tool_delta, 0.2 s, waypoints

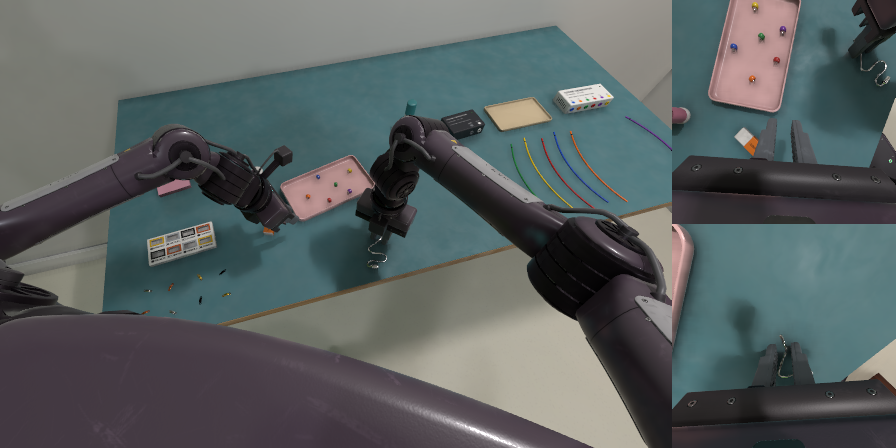R 99 662 365, -1 100 -2, 88 0 -48, 17. L -98 600 384, 35 90 26, 57 1 -82, 17. Camera 1475, 0 86 51, 100 0 0

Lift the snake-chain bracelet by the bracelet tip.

R500499501500500500483 L500500500
